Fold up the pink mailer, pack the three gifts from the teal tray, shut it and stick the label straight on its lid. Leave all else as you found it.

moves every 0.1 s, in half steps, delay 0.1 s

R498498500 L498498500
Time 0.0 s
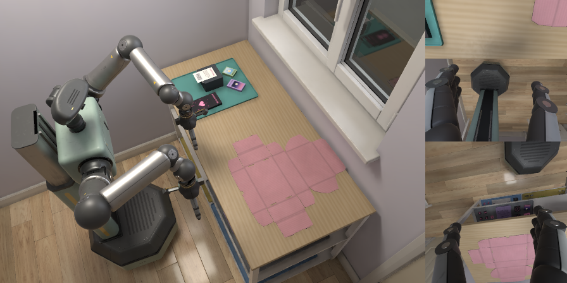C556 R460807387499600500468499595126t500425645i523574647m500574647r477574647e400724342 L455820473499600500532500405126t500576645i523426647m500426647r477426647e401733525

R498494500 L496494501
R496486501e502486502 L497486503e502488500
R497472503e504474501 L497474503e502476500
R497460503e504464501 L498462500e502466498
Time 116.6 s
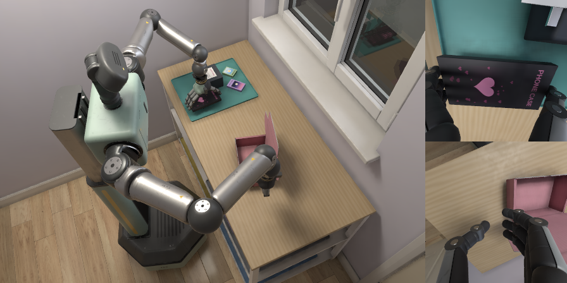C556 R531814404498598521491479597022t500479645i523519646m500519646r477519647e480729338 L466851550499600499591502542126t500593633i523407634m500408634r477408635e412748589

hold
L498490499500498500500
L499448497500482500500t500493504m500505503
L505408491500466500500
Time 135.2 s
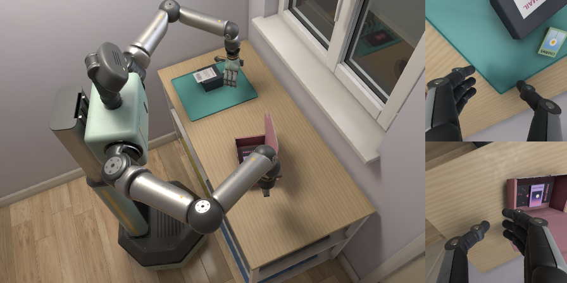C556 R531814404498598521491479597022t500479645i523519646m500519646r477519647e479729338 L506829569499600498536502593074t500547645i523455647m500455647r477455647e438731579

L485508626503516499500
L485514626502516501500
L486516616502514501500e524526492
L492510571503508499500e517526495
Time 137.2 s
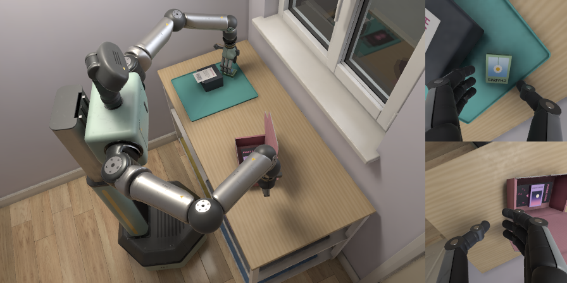C556 R531814404498598521491479597022t500479645i523519646m500519646r477519647e479729338 L504847606499600499550501587074t500547645i523455647m500455647r477455647e442744578

L497536497t500495500i500505500m500505500r500505500
L499522497
Lt500496500i500505500m500505500r500505500
L499500497t500496500i500505500m500505500r500504500
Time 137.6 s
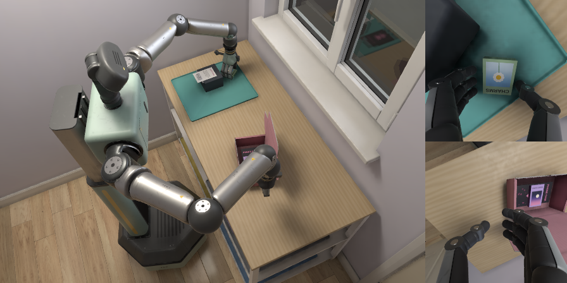C556 R531814404498598521491479597022t500479645i523519646m500519646r477519647e479729338 L504856605499600499550501587068t500544645i523458647m500458647r477458647e444749577

Li500502500m500502500r500502500
Lt500492499i500504499m500504499r500504499
Lt500488498i500506499m500506499r500506499
L496496499t500488498i500506499m500506499r500507499
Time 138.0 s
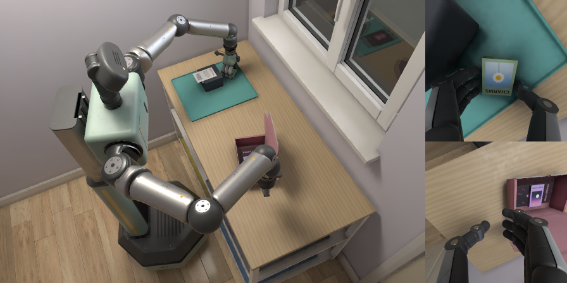C556 R531814404498598521491479597022t500479645i523519646m500519646r477519647e479729338 L504857605499600499550501587058t500538645i523462646m500462646r477462646e444749577

L496490499t500489499i500507500m500507500r500507500
L498478499t500491499i500507500m500507500r500508500
L499460497t500491499
L497448497t500490498i500507499m500507499
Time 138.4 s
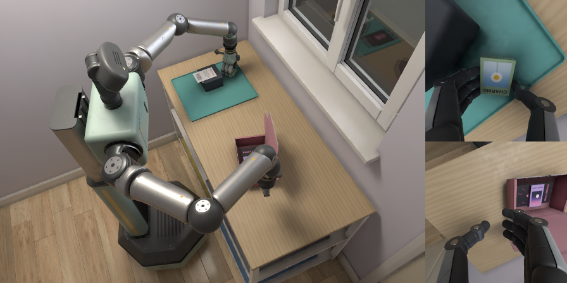C556 R531814404498598521491479597022t500479645i523519646m500519646r477519647e479729338 L504854606499600499550501587050t500534645i523466646m500466647r477466646e444748577

L497460497i500506499m500506499
Lt500489498
hold
hold
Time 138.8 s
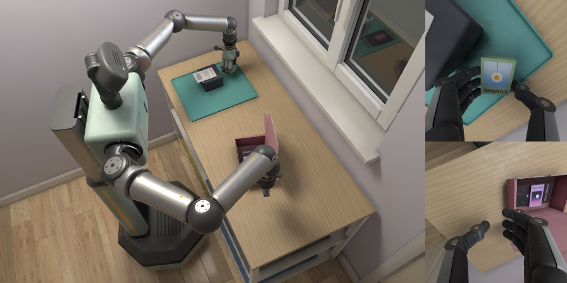C556 R531814404498598521491479597022t500479645i523519646m500519646r477519647e479729338 L504848605499600499550501587050t500534645i523467646m500467647r477466647e442745578

L499444497500494500500
L497396490500486500500
L499402461500484500500
L502436429500484500500
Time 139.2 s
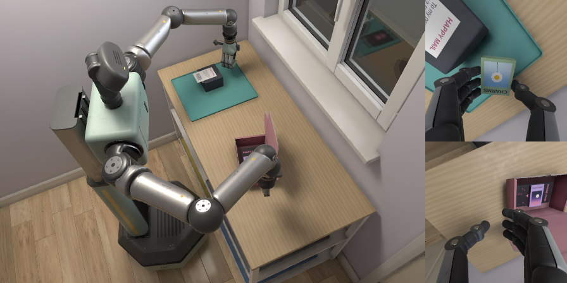C556 R531814404498598521491479597022t500479645i523519646m500519646r477519647e479729338 L504833602499600499543501590050t500534645i523467646m500467647r477466647e438738580

L509468399500484500500
L510490383499486502500
L510498372499486502500
L510498370498484499500e527484484
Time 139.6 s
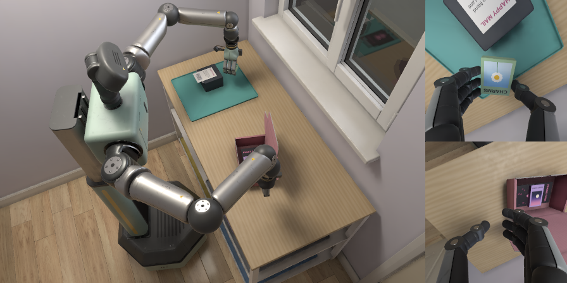C556 R531814404498598521491479597022t500479645i523519646m500519646r477519647e479729338 L506829582499600499534501594050t500534645i523467646m500467647r477466647e436737581

L510496370498484499500e533478480
L508494371498484499500e544488473
L509498374500484500500e552496468
L510500372500486500500e557486461
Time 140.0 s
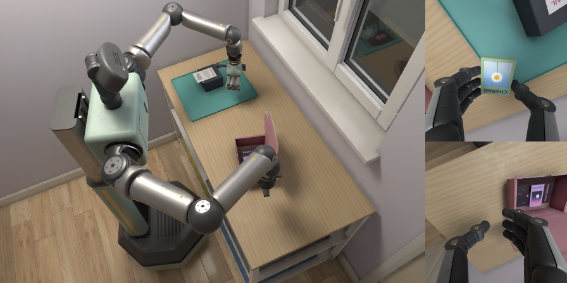C556 R531814404498598521491479597022t500479645i523519646m500519646r477519647e479729338 L509829554500600500522500598050t500534645i523467646m500467647r477466647e442734577

L510498372498486499500e562482452
L510496372497484501500e564486446
L509498374497484501500e566496441
L511498374500484500500e565500436
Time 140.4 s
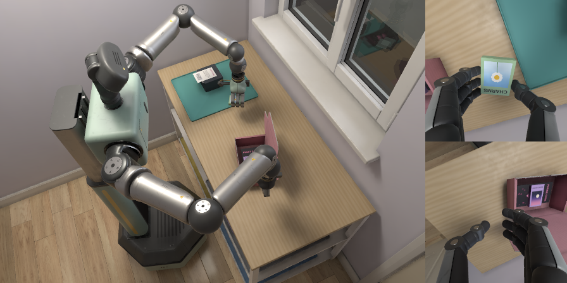C556 R531814404498598521491479597022t500479645i523519646m500519646r477519647e480729338 L512829526499600499511501599050t500534645i523467646m500467647r477466647e454731568

L512500372500486500500e566502428
L515502374498486499500e564488415
L521506376498488499500e562486403
L529508379500492500500
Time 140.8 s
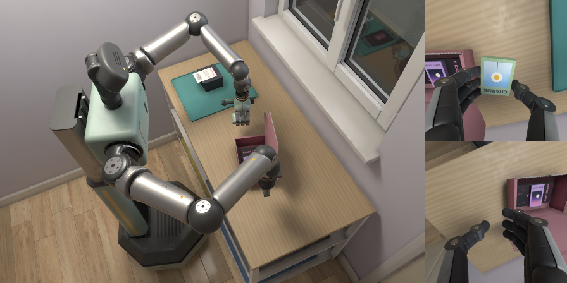C556 R531814404498598521491479597022t500479645i523519646m500519646r477519647e479729338 L516829498499600499500501600050t500534645i523467646m500467647r477466647e468730552

L532510380500494500500
L534512381498492499500
L534514381499492497500
L530516392501494498500
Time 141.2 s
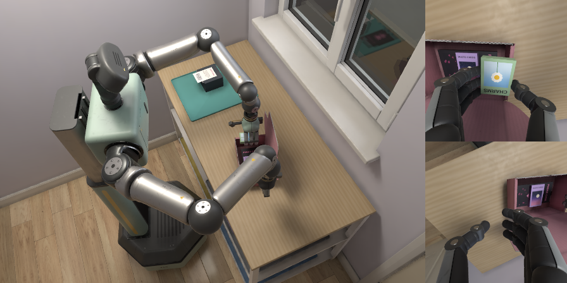C556 R531814404498598521491479597022t500479645i523519646m500519646r477519647e479729338 L523832471499600499494500600050t500534645i523467646m500467647r477466647e480732529

L523528413e520524403
L513544447498498499500
L506558477
L501562498t500492498i500504499m500504499r500505499
